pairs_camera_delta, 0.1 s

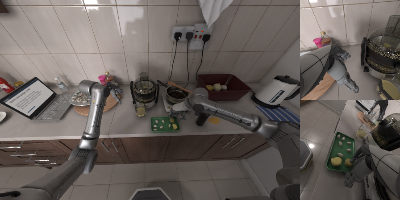R 183 132 688, 12 75 65, -95 -11 30, 22, tips 15 24 122, 17 78 124, 7 47 80, -11 43 71. L -208 -26 711, 49 56 67, 20 67 -71, 101, tips 9 7 134, 25 -110 136, 6 -110 136, -11 -110 132. Base. Head -3 43. Camera 600, 0 -73 -68

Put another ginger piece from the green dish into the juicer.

R: position x=-1 y=+7 z=+5 rotation rx=-0.3 ry=+0.2 rz=-0.3 grip=+1 thumb thumb_x=+0 thumb_y=+1 thumb_z=+0 index index_x=+0 index_y=+0 index_z=+0 middle middle_x=+0 middle_y=+0 middle_z=+0 ring ring_x=+0 ring_y=+0 ring_z=+0 | L: position x=+0 y=+0 z=+0 grip=-1 thumb thumb_x=+0 thumb_y=+1 thumb_z=+0 index index_x=+0 index_y=+0 index_z=+0 middle middle_x=+0 middle_y=-1 middle_z=+0 ring ring_x=+0 ring_y=+0 ring_z=+0 | base forward=+0 left=+0 turn_left=+0.0
